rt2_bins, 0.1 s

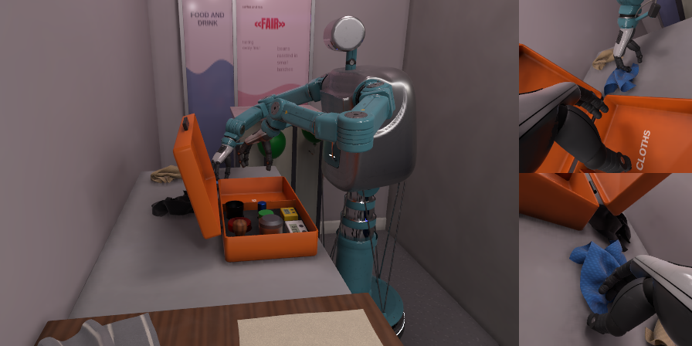R 563 -102 819, 0 0 -100, 74 67 0, 34, tips 15 22 124, 21 71 125, 4 71 125. L 453 167 955, 0 -1 -100, -79 62 -1, 74, tips 15 -2 124, 21 -92 125, 4 -91 125. Base. Camera 620 1407 1340, -13 -94 -31, -99 14 0

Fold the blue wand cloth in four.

0 128 128 127 128 128 128 164 128 128 128 128 128 128 128 128 128 128 128 128 128 128 128 57 128 128 128 128 128 128 128 128 128 128 128 128
